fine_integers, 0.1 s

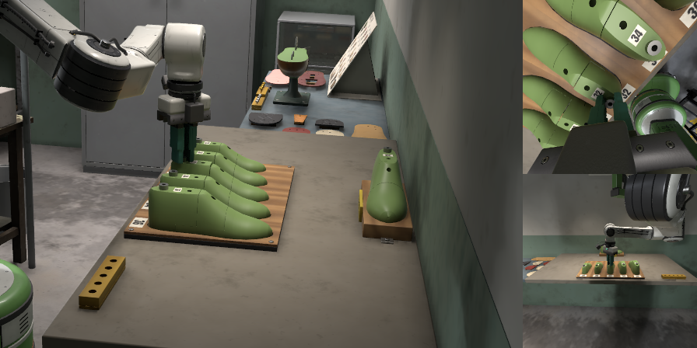R 462 352 91, -1 0 -100, 9 -100 0, 15. Base. Camera 1854 -397 566, -79 53 -31, 55 84 5
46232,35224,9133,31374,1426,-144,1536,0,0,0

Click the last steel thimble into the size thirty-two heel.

46166,35291,8700,31406,1427,-102,3036,-2,-5,-3
